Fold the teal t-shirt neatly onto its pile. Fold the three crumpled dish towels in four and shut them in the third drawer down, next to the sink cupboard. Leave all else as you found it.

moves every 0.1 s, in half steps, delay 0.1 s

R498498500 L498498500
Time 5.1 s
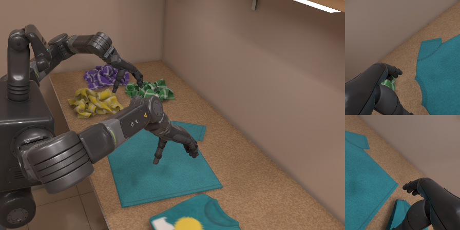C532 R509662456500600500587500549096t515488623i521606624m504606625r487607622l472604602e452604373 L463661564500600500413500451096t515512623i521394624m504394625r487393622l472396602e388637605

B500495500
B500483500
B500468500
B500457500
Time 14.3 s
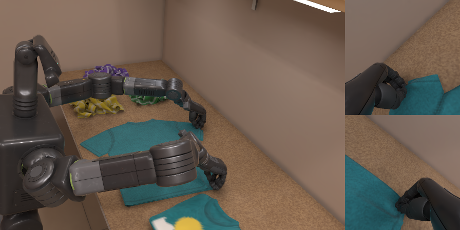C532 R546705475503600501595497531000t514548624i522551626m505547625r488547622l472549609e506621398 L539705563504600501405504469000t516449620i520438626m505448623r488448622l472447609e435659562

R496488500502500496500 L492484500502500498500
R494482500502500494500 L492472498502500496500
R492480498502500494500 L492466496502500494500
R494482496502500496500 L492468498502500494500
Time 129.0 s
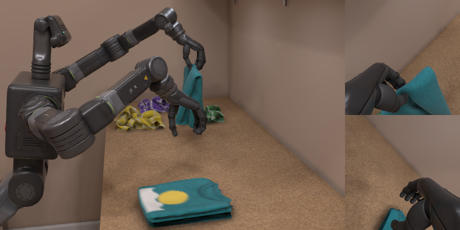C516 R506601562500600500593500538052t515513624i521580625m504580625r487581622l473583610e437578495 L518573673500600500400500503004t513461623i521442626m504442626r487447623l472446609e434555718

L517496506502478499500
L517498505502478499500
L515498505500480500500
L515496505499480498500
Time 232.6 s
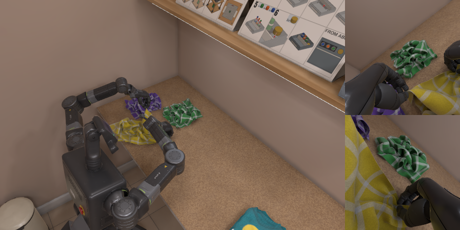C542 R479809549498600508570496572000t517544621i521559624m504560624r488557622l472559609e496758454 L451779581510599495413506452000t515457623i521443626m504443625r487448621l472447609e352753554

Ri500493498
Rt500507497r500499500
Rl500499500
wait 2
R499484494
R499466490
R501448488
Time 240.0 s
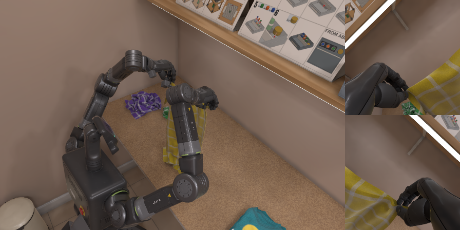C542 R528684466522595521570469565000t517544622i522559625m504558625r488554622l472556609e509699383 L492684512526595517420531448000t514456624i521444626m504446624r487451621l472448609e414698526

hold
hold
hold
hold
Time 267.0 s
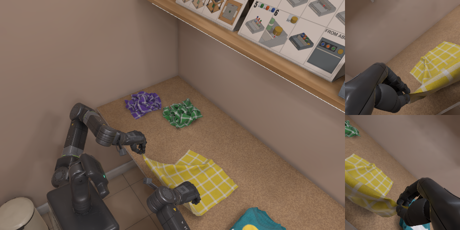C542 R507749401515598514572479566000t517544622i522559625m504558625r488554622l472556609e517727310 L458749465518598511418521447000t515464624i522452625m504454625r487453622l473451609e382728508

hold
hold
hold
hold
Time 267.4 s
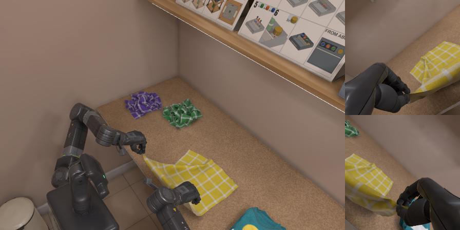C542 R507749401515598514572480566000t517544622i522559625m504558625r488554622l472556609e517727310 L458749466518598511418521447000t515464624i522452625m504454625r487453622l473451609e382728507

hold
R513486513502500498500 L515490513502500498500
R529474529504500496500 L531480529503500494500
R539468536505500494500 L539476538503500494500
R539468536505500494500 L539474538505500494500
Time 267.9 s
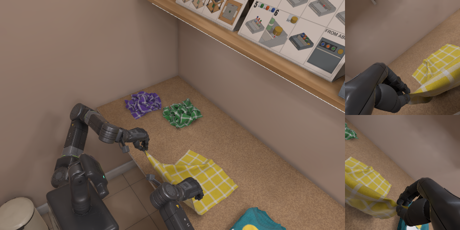C542 R512745405517597516572477566000t517544622i522559625m504558625r488554622l472556609e518727312 L462746470520597512418523447000t515464624i522452625m504454625r487453622l473451609e383729508

R539464536505500494500 L541472538505500492500
R543460536507500493500 L542468538505500492500
R544456540507500493500e502484522 L544464542507500493500
R548452543509500493500e501484528 L548460545507500491500
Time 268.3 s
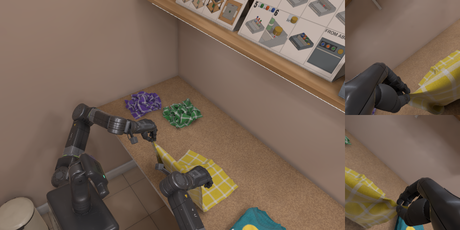C542 R521738414521596519570472565000t517544622i522559625m504558625r488554622l472556609e519725317 L472740479524596516419529448000t515464624i522452625m504454625r487453622l473451609e385730508

R550446545509500491500e503486534 L552456547505500488500e514492497
R552444547507500491500e504486539 L554452547507500489500
R554438547509500491500e502484540 L552446547507500489500
R554436545509500489500e500484540 L554444545507500489500
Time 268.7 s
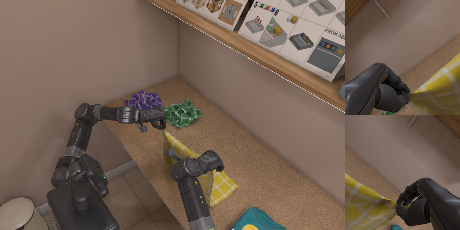C542 R533726425526593524568464564000t517544622i522559625m504558625r488554622l472556609e520721325 L484731489530593520422536450000t515464624i522452625m504454625r487453622l473451609e389728507

R554434545511500489500e498482542 L556440546507500487500
R556430546511500489500 L556436546509500487500
R554428543511500487500 L552436543509500487500
R552428541511500487500 L550434541510500485500
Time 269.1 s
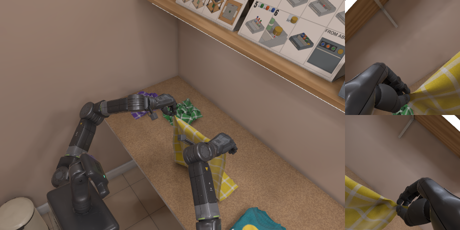C542 R546712435533589530565455561000t517544622i522559625m504558625r488554622l472556609e520717334 L497718500538589525425545452000t515464624i522452625m504454625r487453622l473451609e396725504

R548428539511500487500 L546432539510500485500
R545430536511500489500 L545432536507498487500
R541430534511502489500e483478547 L541434532507498489500
R539432532511502489500e480476544 L537436530507500489500
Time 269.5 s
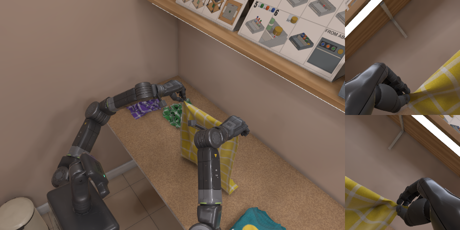C542 R558697444540584537561446557000t517544622i522559625m504558625r488554622l472556609e518714345 L508704509546584530430554454000t515464624i522452625m504454625r487453622l473451609e404721500

R536436528509500489500 L534438527507500489500
R532440525509500491500 L530440523507500489500
R530442523509500491500 L528444521507500489500e529478473
R528446521509500491500 L526446521507500491500e529474469
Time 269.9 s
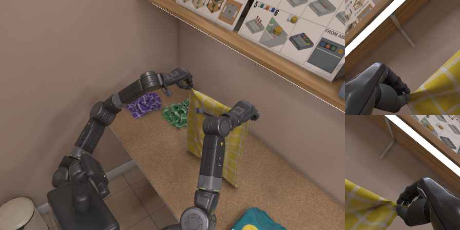C542 R566683451545579542558439554000t517544622i522559625m504558625r488554622l472556609e513708356 L516691515552579533434561457000t515464624i522452625m504454625r487453622l473451609e412717495

R524446520507500493500 L524446520505500490500
R520452518507500493500 L521454516505500492500
R511470511 L511472509
L502488502
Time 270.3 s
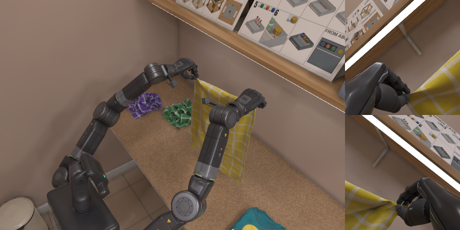C542 R572673456548575546554434551000t517544622i522559625m504558625r488554622l472556609e506704368 L522681520555575536437566460000t515464624i522452625m504454625r487453622l473451609e418711487

R498496496
hold
L496498498500500498500
hold
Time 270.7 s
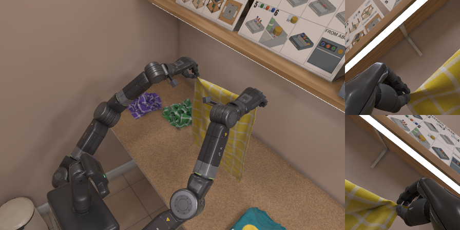C542 R572673456549574546554433551000t517544622i522559625m504558625r488554622l472556609e505704369 L522680520556575536437567460000t515464624i522452625m504454625r487453622l473451609e419711486

hold
L498498498
R498500496
hold
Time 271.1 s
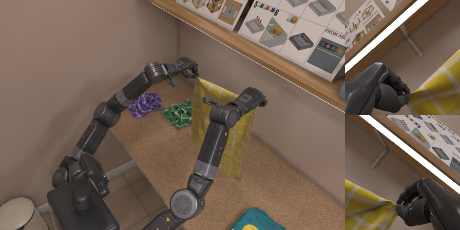C542 R572673456549574546554433551000t517544622i522559625m504558625r488554622l472556609e505704369 L522681520556574536438567460000t515464624i522452625m504454625r487453622l473451609e419711487

hold
hold
hold
hold
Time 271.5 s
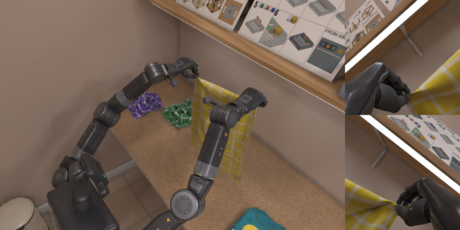C542 R572673456549574546554433551000t517544622i522559625m504558625r488554622l472556609e506704369 L522681520556574536438567460000t515464624i522452625m504454625r487453622l473451609e419711487

hold
hold
hold
hold
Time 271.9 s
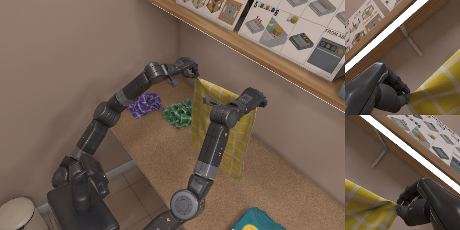C542 R572673456549574546554433551000t517544622i522559625m504558625r488554622l472556609e506704369 L522681520556574536438567460000t515464624i522452625m504454625r487453622l473451609e419711487

hold
hold
hold
hold
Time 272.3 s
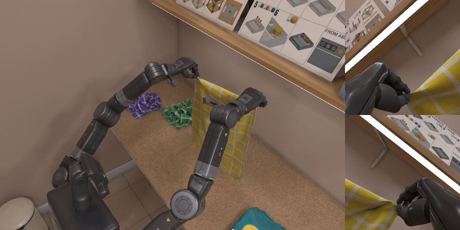C542 R572673456549574546554433551000t517544622i522559625m504558625r488554622l472556609e506704369 L522681520556574536438567460000t515464624i522452625m504454625r487453622l473451609e419711487

hold
hold
hold
R489510491500500502500 L489512491500500502500
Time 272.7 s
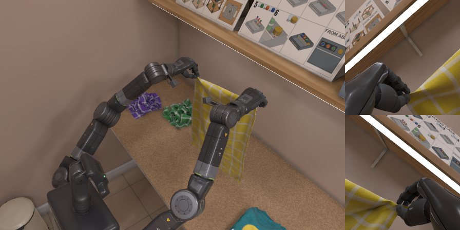C542 R572673456549574546554433551000t517544622i522559625m504558625r488554622l472556609e506704369 L522681520556574536438567460000t515464624i522452625m504454625r487453622l473451609e419711487

R479524484498500504500 L479524484498500504500
R476532480496500504500 L476530482498500504500
R474532479496500504500 L476530480498500504500
R474532479496500504500 L474532479497500506500
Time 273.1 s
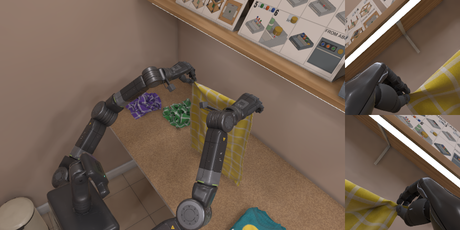C542 R568679453548576544556435552000t517544622i522559625m504558625r488554622l472556609e510706362 L518686517555576535436565459000t515464624i522452625m504454625r487453622l473451609e415714491

R472534479496500504500 L472532479497500506500
R470536477495500506500 L470534477495500506500
R468536475495500506500e512510461 L468536475495500506500e470512521
R466536473495500506500 L466536473495500508500
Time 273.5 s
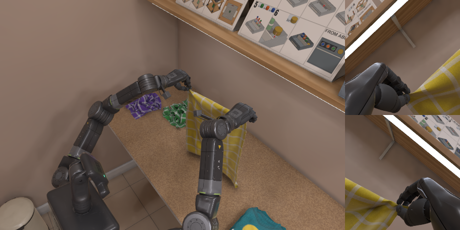C542 R562687448545579542558438554000t517544622i522559625m504558625r488554622l472556609e515710353 L513694512552579534434562457000t515464624i522452625m504454625r487453622l473451609e409717496

R463538470495500508500 L463538470495500508500
R461540470493500507500 L461540470495500508500
R461542470493500507500 L459542470495500508500
R459542468493498507500 L459542468495500508500
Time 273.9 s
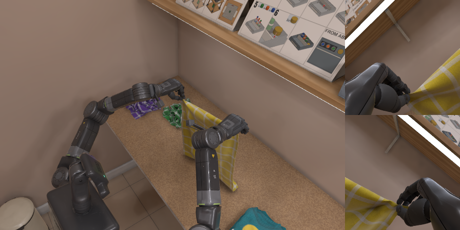C542 R554696442542582538560443556000t517544622i522559625m504558625r488554622l472556609e517712344 L505703506548582531431557455000t515464624i522452625m504454625r487453622l473451609e402720501

R457544466493498507500 L457544466493500507500
R455544464493500507500e504510462 L455544464493502509500e469510511
R453546463493500507500e501508464 L453546463495502510500
R451546463491500507500e501510466 L451546463495500510500
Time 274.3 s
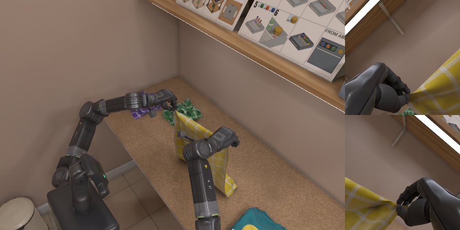C542 R545706434538586535563449558000t517544622i522559625m504558625r488554622l472556609e519716335 L495714499543586528428551453000t515464624i522452625m504454625r487453622l473451609e396724504

R451548465491500507500e503514470 L453548463493500509500
R455548465493500509500e501512472 L455548465493500509500
R455548465493500509500 L455548465495500510500
R455546465491500509500 L455546465495500512500
